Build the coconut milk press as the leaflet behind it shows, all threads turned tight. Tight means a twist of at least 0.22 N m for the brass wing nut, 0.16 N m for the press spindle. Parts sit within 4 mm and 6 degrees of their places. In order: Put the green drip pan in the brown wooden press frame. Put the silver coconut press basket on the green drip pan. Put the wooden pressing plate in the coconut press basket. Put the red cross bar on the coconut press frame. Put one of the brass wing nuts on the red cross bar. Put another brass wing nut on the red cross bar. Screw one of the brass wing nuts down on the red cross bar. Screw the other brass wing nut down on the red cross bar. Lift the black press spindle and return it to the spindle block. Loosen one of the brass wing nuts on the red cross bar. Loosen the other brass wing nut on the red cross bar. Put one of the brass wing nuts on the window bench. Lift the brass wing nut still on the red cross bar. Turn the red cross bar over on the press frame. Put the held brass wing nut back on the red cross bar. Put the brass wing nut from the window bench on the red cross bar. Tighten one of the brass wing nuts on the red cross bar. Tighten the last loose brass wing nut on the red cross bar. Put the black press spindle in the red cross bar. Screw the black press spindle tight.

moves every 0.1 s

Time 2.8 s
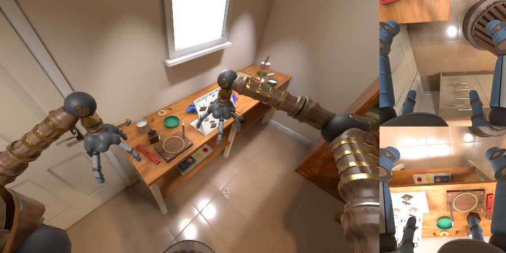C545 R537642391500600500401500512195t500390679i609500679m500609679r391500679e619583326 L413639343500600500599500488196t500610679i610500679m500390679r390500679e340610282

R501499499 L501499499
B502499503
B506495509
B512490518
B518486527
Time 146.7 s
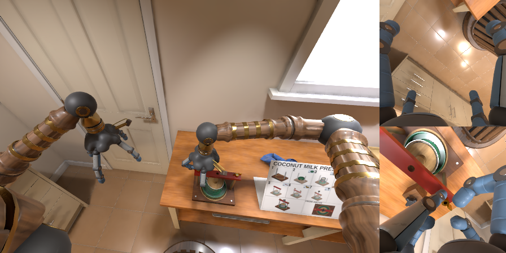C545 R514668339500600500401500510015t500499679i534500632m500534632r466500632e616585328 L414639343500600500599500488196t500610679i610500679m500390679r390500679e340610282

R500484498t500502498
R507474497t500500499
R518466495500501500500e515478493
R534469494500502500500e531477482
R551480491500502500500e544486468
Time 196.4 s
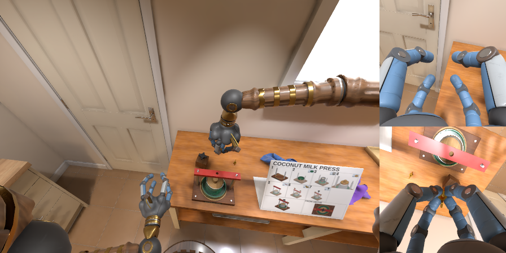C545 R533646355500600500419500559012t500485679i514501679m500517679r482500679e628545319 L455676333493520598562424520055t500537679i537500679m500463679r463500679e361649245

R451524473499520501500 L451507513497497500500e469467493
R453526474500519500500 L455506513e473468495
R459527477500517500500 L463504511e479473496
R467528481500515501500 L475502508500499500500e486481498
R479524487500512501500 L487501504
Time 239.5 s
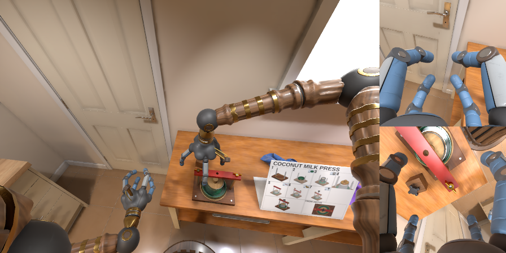C545 R514657345500600500400500499187t500398682i605500680m499605680r395500680e610549332 L435679340491522597561424523055t500537679i537500679m500463679r463500679e347632242

Rt500488495
hold
Rt500497500
R501499499t500504500i499500500m500499500r502500500
R502500505500498500500t500515500i493500500m500493500r508500500
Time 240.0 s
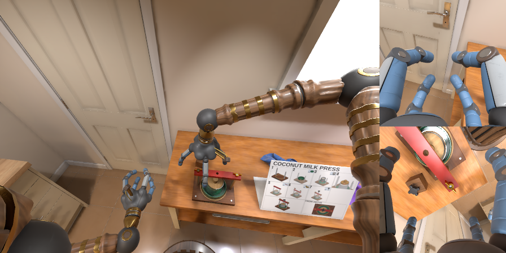C545 R514657346500600500400500498195t500392679i608500679m500608679r392500679e610549332 L435679340491522597561424523055t500537679i537500679m500463679r463500679e347632242

R503501514500495500500t500512500i488500500m500488500r512500500
R505504527500491500500t500509500i489500500m500489500r512500500
R507507539500488500500t500505500i489500500m500490500r511500500e497508503
R508513547500486500500t500505500i489500500m500489500r511500500e494511505
R508520551501484500500t500504500i489500500m500489500r512500500e491519507
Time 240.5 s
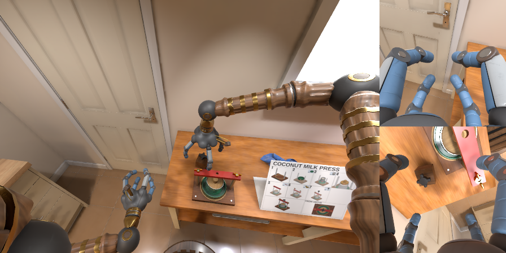C545 R517663366500600499403500477163t500407680i590500679m500590679r411500679e609553333 L435680340491522597561424523055t500537679i537500679m500463679r463500679e347632242

R507532546501485500500t500505500i489500500m500490500r511500500e490529508
R507542537501488500500t500507500i489500500m500489500r512500500e488532508
R505545524502492500500t500508500i489500500m500489500r512500500e488532507
R503543512502495500500t500508500i489500500m500489500r512500500e490530505 Le502500501
R501533504t500509500i489500500m500489500r512500500e492523503
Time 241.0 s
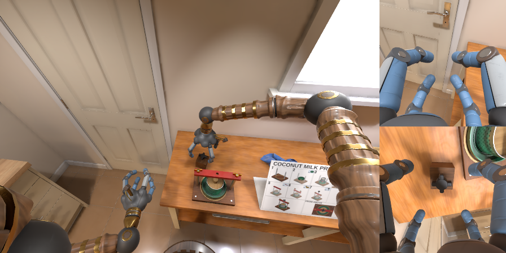C545 R520685381500600499409500459137t500418680i574500679m500575679r428500679e603569337 L435680340490522597561424523055t500537679i537500679m500463679r463500679e347632242

R501522500t500509500i489500500m500489500r512500500e494516502
R501511499501500500500t500509500i488500500m500488500r512500500e497506501
Rt500509500i488500500m500488500r512500500e498503501
Rt500510500i488500500m500488500r512500500
Rt500511500i487500500m500487500r512500500
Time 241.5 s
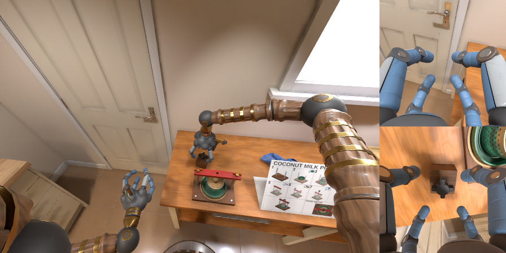C545 R520689382500600499409500459105t500433680i557500679m500558679r446500679e602572337 L435679340491522597561424523055t500537679i537500679m500463679r463500679e347632242

Rt500512500i487500500m500487500r512500500
R500501498t500513500i487500500m500487500r512500500
R500505499t500513500i487500500m500487500r513500500
R500508499501500501500t500514499i487500499m500487499r513500499
R500509499t500514499i487500499m500486499r513500499
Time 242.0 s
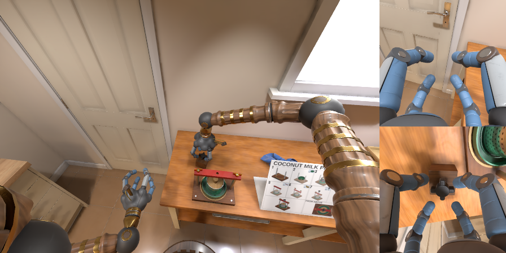C545 R519692382500600500409500459066t500453679i538500679m500538679r464500679e601574337 L435679340491522597561424523055t500537679i537500679m500463679r463500679e347632242

R501509499t500513500i487500500m500487500r513500500
R501508499t500512500i488500500m500488500r511500500
R501508499t500512500i488500500m500488500r512500500
R501507499t500513500i494500500m500494500r506500500
R501505499t500513500i494500500m500494500r505500500
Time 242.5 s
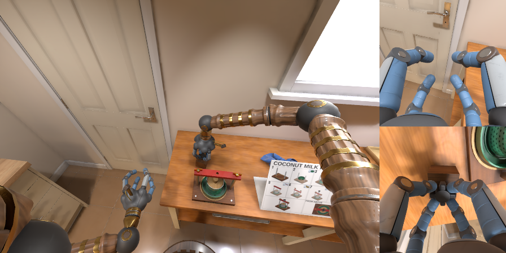C545 R519696382500600500409500459031t500473679i525500680m500524680r477500680e601578337 L435679340491522597561424523055t500537679i537500679m500463679r463500679e347632242

Rt500502499i496500498m500497498r503500498
Rt500501497i489500495m500490495r510500495
Rt500506494i481500489m500482490r519500490
Rt500511493i476500487m500479488r523500487
Ri477501487
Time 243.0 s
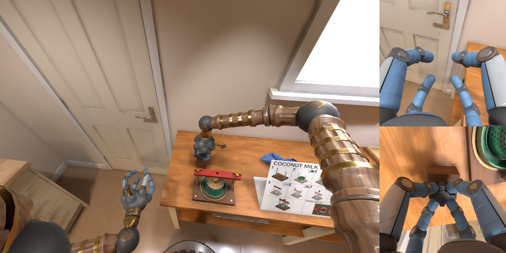C545 R519697382500600500409500459026t500475677i523499679m500520678r478499679e601578337 L435679340491522597561424523055t500537679i537500679m500463679r463500679e347632242

hold
hold
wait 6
R501490499
R501480499e500488501
R500472498e501480501
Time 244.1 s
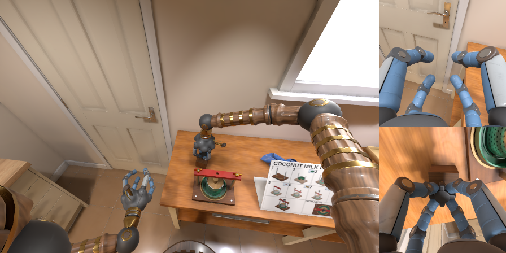C545 R519693382500600500409500459026t500475677i523499679m500520678r478499679e601576337 L435679340491522597561424523055t500537679i537500679m500463679r463500679e347632242

R500467498t500509496i477501487r523501487
R501464499
R502462498500499500500
R502457492500494500500e508474496
R505451487500491499500e509465494
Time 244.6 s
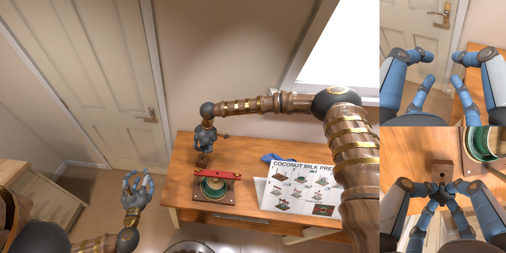C545 R519673381500600501410500456026t500475677i523499679m500520678r478499679e606563335 L435680340491522597561424523055t500537679i537500679m500463679r463500679e347632242

R507446479500491500500e514464490
R509446472499493500500e518465486
R513451464499494500500m500482490
R516460455499494500500
R518472448499494500500e525476478
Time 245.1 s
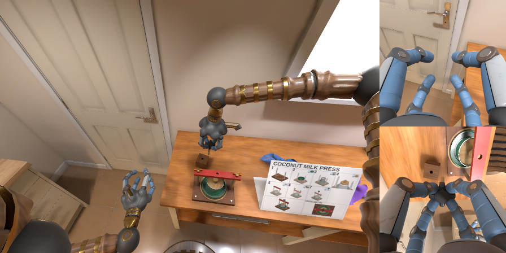C545 R525646364500600502417501444026t500475677i523499679m500520678r478499679e617543326 L435680340491522597561424523055t500537679i537500679m500463679r463500679e347632242

R519484444499494499500e522480479
R517498449499495499500e520491483
R513509457499496500500e516501488
R508513473499496500500r524500486e509506495
R505513487e504508500
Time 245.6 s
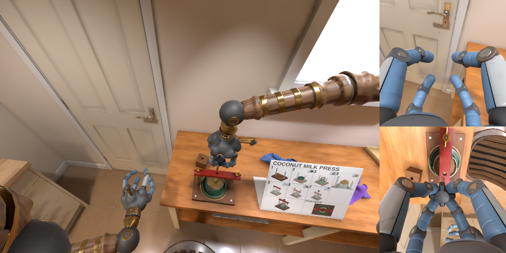C545 R532645341500600502423502436026t500475677i523499679m500520678r478499679e627538318 L435679340491522597561424523055t500537679i537500679m500463679r463500679e347632243

R502508495499499500500e500506502
R500503498
hold
hold
hold
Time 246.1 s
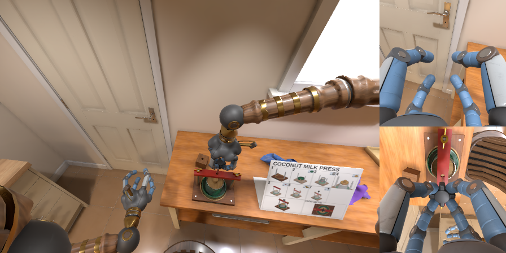C545 R532648339500600501424501436026t500475677i523499679m500520678r478499679e627540318 L435680340491522597561424523055t500537679i537500679m500463679r463500679e347632242

hold
R501500499
R501503498t500508496i476501486
R501505498
R501504499
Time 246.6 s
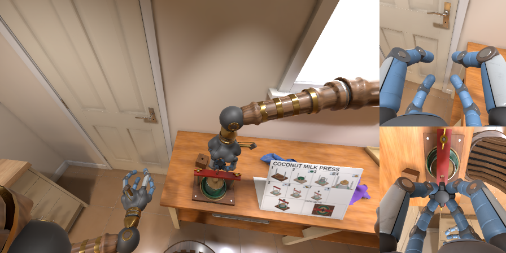C545 R532650339500600501423501436026t500475677i523499679m500520678r478499679e627541319 L435680340491522597561424523055t500537679i537500679m500463679r463500679e347632242

R501504499
R501505498
R501505498
R500504499
R500504499
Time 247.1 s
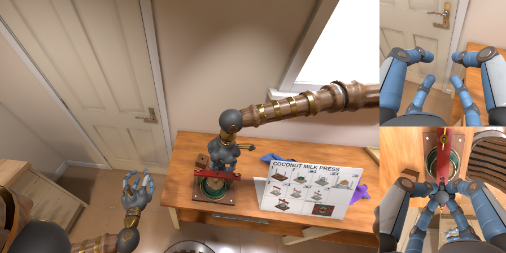C545 R532653339500600501424501436026t500475677i523499679m500520678r478499679e627543319 L435680340491522597561424523055t500537679i537500679m500463679r463500679e347632242

R501505499
R501505499
R501504499
R501504498
R501505498
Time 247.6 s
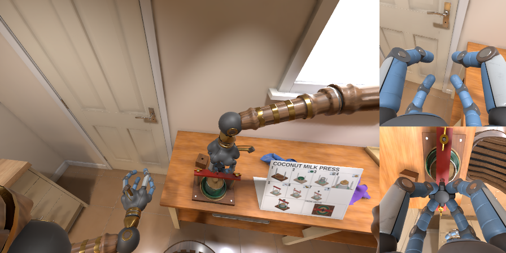C545 R532656339500600501424501436026t500475677i523499679m500520678r478499679e627545320 L435680340491522597561424523055t500537679i537500679m500463679r463500679e347632242

R501505499e500501501
R501505499m500483491r525500485
R500504499
R500504499
R501505499
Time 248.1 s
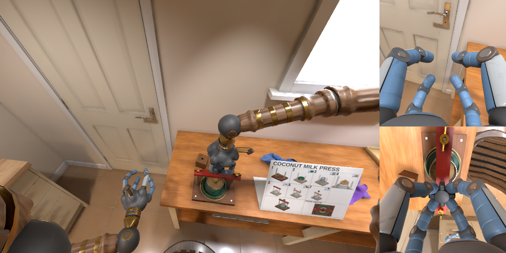C545 R533659339501600501424501436026t500475677i523499679m500520678r478499679e626547321 L435680340491522597561424523055t500537679i537500679m500463679r463500679e347632242

R501505498
R500504498
R500504499
R501505499
R501505499
